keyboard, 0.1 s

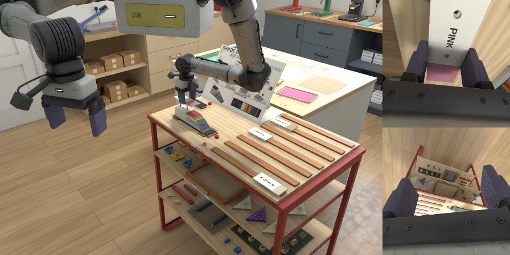R -243 319 569, 0 100 0, -94 0 34, 94. L -34 631 1335, 0 100 0, 79 0 61, 49. Base. Camera 757, -1 51 86, 100 3 0

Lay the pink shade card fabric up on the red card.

L> f3 x10
